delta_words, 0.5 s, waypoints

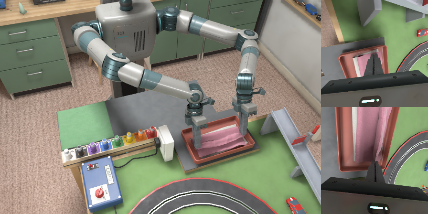R 182 1076 729, 12 93 -36, 30 -38 -87, 2. L 408 1078 806, 11 93 -35, 31 -37 -88, 2. Camera 1130, 1 75 66, 100 -1 0

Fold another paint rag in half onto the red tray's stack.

R left 6 up 26 away 21 tipaway 0 close 1 L left 7 up 25 away 22 close 1
